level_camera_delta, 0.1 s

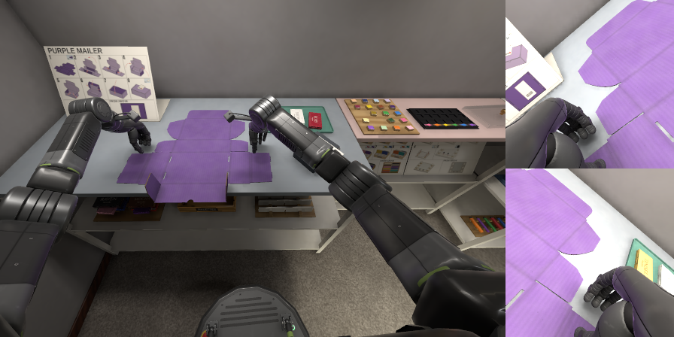R 7 517 533, -4 99 -14, -6 13 99, 36, tips 15 21 124, 21 72 125, 4 72 125, -12 73 122, -27 75 109. L -415 517 528, 5 99 -14, -4 -14 -99, 36, tips 15 -21 124, 21 -72 126, 4 -72 126, -12 -73 122, -28 -75 109. Base. Head -5 47. Camera 1339, 1 78 63, 100 -1 0

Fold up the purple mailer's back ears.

R499521501500500500500t500500500i500500500m500500500r500500500l500500500 L500522499500499500499t500500500i500500499m499501500r500500500l500500500 B500500500
